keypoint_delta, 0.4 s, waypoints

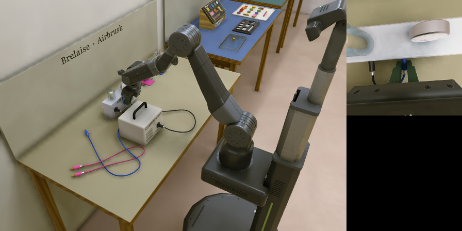R -233 946 1276, -29 94 16, 49 1 87, 12. Base. Camera 998, 0 63 78, 100 -1 0

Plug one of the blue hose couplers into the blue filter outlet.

R490499505502498512490498492 B501500500
